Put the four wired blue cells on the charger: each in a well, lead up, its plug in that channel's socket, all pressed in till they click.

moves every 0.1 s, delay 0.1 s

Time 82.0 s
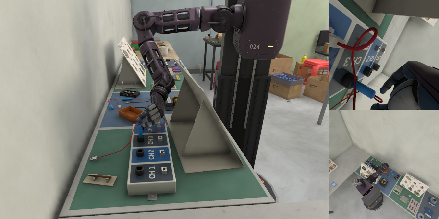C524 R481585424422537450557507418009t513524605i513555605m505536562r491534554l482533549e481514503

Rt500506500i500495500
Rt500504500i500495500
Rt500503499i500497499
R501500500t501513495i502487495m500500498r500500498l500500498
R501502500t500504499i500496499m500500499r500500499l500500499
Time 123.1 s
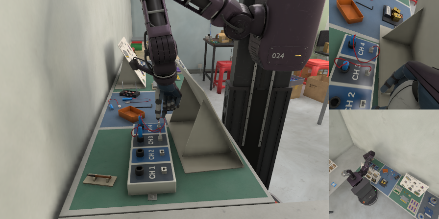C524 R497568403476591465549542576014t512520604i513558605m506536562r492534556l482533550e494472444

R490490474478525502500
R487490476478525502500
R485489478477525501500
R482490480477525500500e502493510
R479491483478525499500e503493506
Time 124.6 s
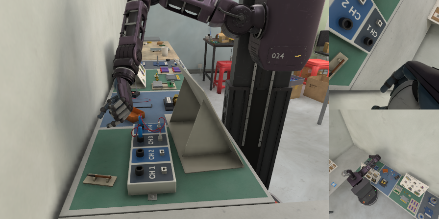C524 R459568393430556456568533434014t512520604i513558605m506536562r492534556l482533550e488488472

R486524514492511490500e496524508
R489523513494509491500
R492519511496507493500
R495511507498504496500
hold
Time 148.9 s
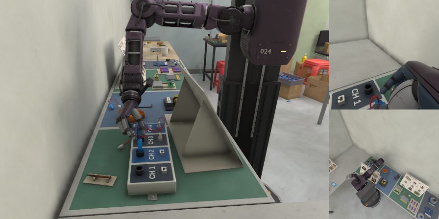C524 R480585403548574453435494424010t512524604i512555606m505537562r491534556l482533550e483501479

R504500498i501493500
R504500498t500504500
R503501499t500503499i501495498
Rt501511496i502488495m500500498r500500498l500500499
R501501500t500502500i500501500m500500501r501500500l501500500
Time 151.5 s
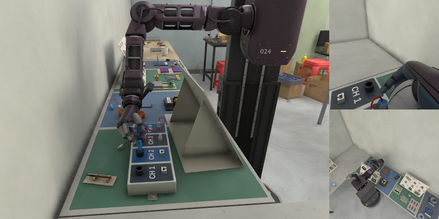C524 R481586402548573452435493424015t512520604i512558606m505537562r492534555l482533550e482504479

R498482505t500499500
R495477506
R494476507
R495480506t501501500
R498488504
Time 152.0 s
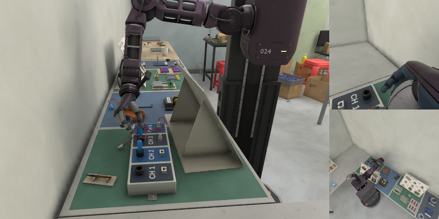C524 R478577405548573452435493424015t512520605i512558605m505537562r492534555l482533550e484494480

R500495501
hold
hold
R501499501500500501500t500501500
R497496507501498506500
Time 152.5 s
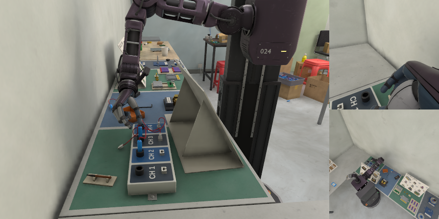C524 R478576405548573452435493424014t513520605i512558605m505537562r492534555l482533550e484492480

R493492513503495512500
R490493518505491520500
R490497520506489525500
R491501519507488526500
R492503517507489526500
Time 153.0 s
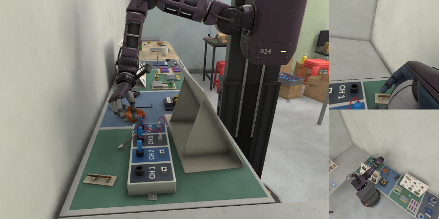C524 R472574414527589464451480415014t513521605i512558605m505537562r492534555l482533550e486484481

R494504515507490524500e503491498
R495505513508491523500e502493495
R495506512509492521500e502493492
R495507511510492521500
R494509512511491521500
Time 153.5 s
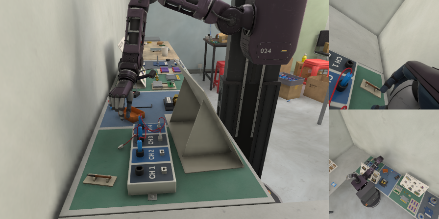C524 R468577421495598478473478406014t513521605i512558605m505537562r492534555l482533550e487480478

R494512511513491521500
R494517509516490519500
R494524507520489517500
R495531502520490511500
R498536497517492505500
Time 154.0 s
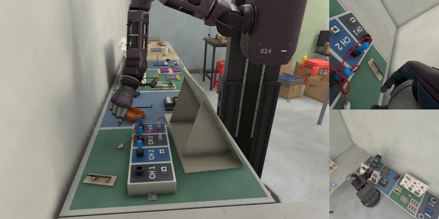C524 R463588426468595502494501400014t513521605i512558605m505537562r492534555l482533550e488482466

R501534496510495501500
R502528497504498500500
R502516499
hold
hold
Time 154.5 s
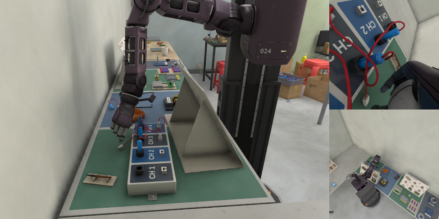C524 R463599425467594510499510400014t513521605i512558605m505537562r492534555l482533550e486492462

hold
hold
R500509500499501501500
R500518500498502501500
R500522501
R500518500
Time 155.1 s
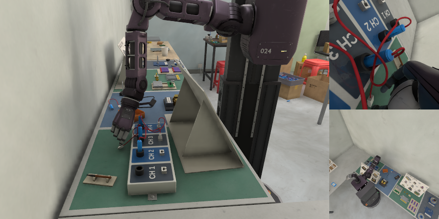C524 R463605425467594509497508400014t513521605i512558605m505537562r492534555l482533550e484497463

R501511500500501500500
hold
hold
hold
Rt500505500i500495500
hold
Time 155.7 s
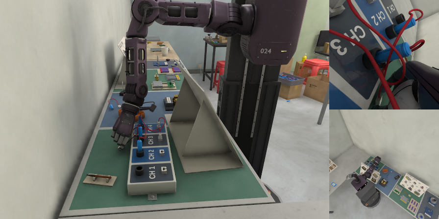C524 R463608425467594509496508400014t513521605i512558605m505537562r492534555l482533550e484500463

Rt500505500i501495500
Rt500505500i501495500
Rt500504500i501495500
Rt500505500i500495500
Rt500501499i500498499
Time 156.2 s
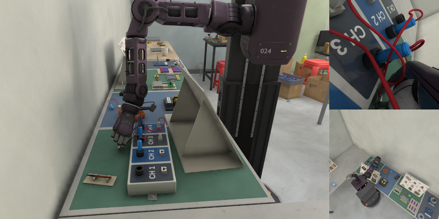C524 R463608425467594509496508400003t513528605i513551606m505537562r492534555l482533550e484500463

Rt501507498i501493498m500500499r500500499
Rt501512495i502488495m500500497r500500497l501500498
Rt501515494i502486494
R502497500m500500497
R502493500t501515495i502486495m500500497r500500498l500500498
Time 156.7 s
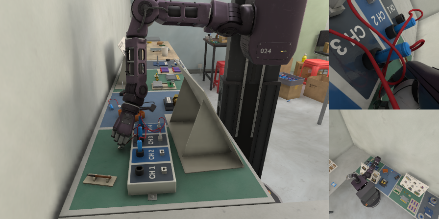C524 R463608425467594509496508400001t513529604i513549605m505537560r492534553l482533548e484500463

R502488500r500500498
R502483500m500500497r500500498l500500498
R503478500
R504473500500499499500t502514495m500500498r500500498l501501498
R505469501i503485494m500500498
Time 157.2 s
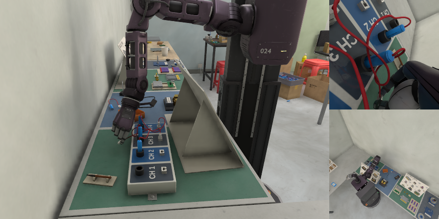C524 R464600425467594509496508400001t512530604i513549605m506537556r492534550l482533546e486491461

R506467502500500498500
R507467502500500497500m500500498r500501498l500500498
R509466502500500496500
R510467502500499495500
R512468502500499494500
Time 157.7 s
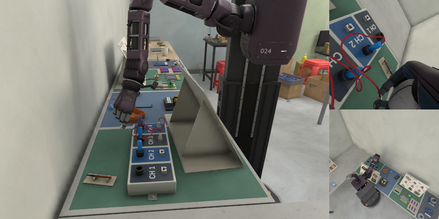C524 R467584426471595508497508400001t513530604i515549605m506537553r492535548l482534543e491475465

R513470502499499494500m500501499r499501499l500501500
R514471502499499493500
R514475503499499493500
R512480503500499494500
R510486502500499495500
